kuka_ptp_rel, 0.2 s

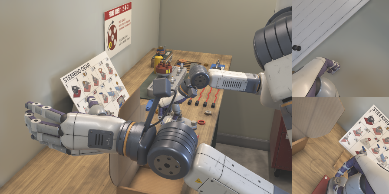R joints 10 32 -29 105 27 -60 11, 506 -184 107, 0 0 -100, 92 38 0, 5, tips 15 32 124, 21 60 126, 7 45 63, -10 41 57, -22 41 52. L joints -33 18 49 135 54 -24 75, 400 466 458, 91 -40 3, -40 -91 -9, 96, tips 15 12 123, 21 -106 124, 4 -106 125, -13 -107 122, -28 -104 102. Torso joints 928. Base. Camera -20 886 725, 46 -79 -39, -86 -51 2

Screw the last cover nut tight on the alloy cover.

R: PTP_REL {A1 0.02, A2 0.27, A3 -0.02, A4 -0.05, A5 0.56, A6 0.26, A7 -0.46}
R: GRIP(0.0)
R: SET_thumb({thumb_x -2.1, thumb_y -8.4, thumb_z 4.1})
R: SET_index({index_x -0.4, index_y 6.9, index_z 4.4})
R: SET_little({little_x -0.5, little_y 0.8, little_z -1.1})
L: PTP_REL {A1 0.06, A2 -0.08, A3 -0.02, A4 0.10, A5 -0.12, A6 -0.09, A7 0.03}
